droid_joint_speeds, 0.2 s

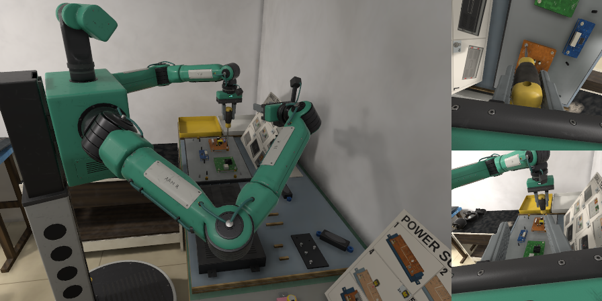R joints 51 61 -29 102 -38 67 -55, 563 -258 381, 8 99 -14, 100 -8 0, 49. L joints 90 28 -81 86 -91 99 -45, 649 121 205, -1 0 -100, -98 22 1, 33. Torso joints 649. Base. Camera -14 -1014 684, 45 78 -45, 87 -49 3

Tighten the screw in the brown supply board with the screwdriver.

[0.00, 0.00, 0.00, 0.00, 0.00, 0.00, 0.00, 0.55, -0.02, 0.00, 0.03, -0.01, -0.01, 0.00, 2.24, 1.00, 0.000, 0.000, 0.000, 0.00]
